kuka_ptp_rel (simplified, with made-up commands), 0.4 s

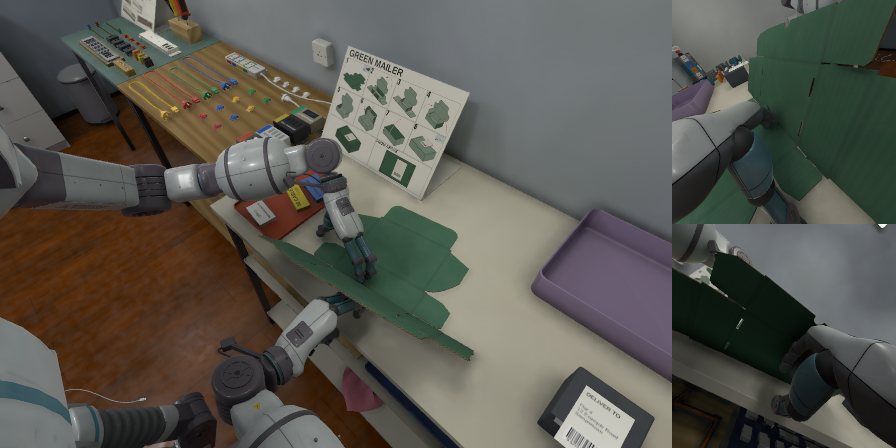R joints 60 47 -102 132 -47 -87 99, 472 -61 51, 62 6 -79, 78 7 62, 43, tips 21 26 153, 30 90 155, 6 90 154. L joints 48 32 -35 96 79 -84 -52, 584 104 7, -19 -4 -98, -1 100 -4, 119, tips 21 33 141, 29 -149 141, 8 -150 140. Torso joints 488. Base. Camera 295 -381 778, 33 57 -75, 81 -58 -7

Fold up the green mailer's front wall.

R: PTP_REL {A1 0.15, A2 0.24, A3 0.16, A4 -0.06, A5 0.20, A6 0.34, A7 0.12}
R: GRIP(43.8)
L: PTP_REL {A1 0.07, A2 -0.01, A3 -0.02, A4 -0.01, A5 0.00, A6 -0.02, A7 0.03}
L: SET_middle({middle_x -2.1, middle_y 0.5, middle_z 1.6})
